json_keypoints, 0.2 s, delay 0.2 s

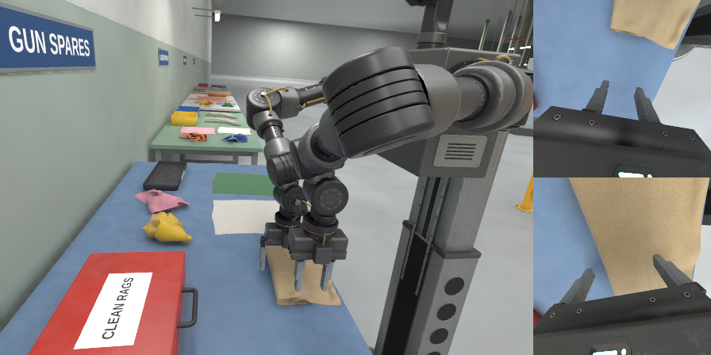R 373 24 833, 0 0 -100, -100 4 0, 104. L 367 237 928, 0 0 -100, -100 3 0, 46. Base. Camera 587 791 1351, -18 -93 -32, -98 17 7
{"right": {"points": [372.8, 23.7, 953.5, 434.6, 21.3, 833.6, 311.2, 25.8, 833.4]}, "left": {"points": [366.2, 237.9, 1047.9, 333.9, 238.6, 927.7, 399.5, 236.4, 928.1]}, "base": [0.0, 0.0, 0.000]}

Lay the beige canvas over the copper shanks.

{"right": {"points": [372.6, 23.2, 943.2, 434.1, 21.1, 823.0, 310.6, 26.2, 823.3]}, "left": {"points": [366.2, 237.8, 1047.9, 334.0, 238.4, 927.8, 399.6, 236.2, 928.1]}, "base": [0.1, 0.0, 0.000]}
